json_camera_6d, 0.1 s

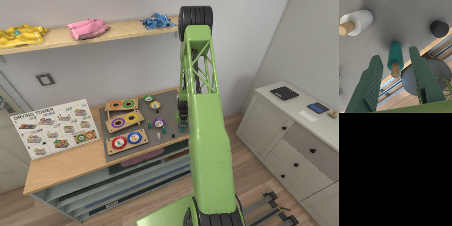R 96 115 1142, 0 72 70, 99 8 -9, 40. Base. Camera 921, 0 -72 -69
{"arm": {"position": [0.096, 0.115, 1.142], "rotation": [0.119, -0.692, 0.712, 0.993, 0.084, -0.085], "gripper": 0.040}, "base": [0.000, 0.000, 0.000]}

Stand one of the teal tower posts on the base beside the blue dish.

{"arm": {"position": [0.096, 0.123, 1.149], "rotation": [0.119, -0.692, 0.712, 0.993, 0.084, -0.084], "gripper": 0.040}, "base": [0.000, 0.000, 0.000]}
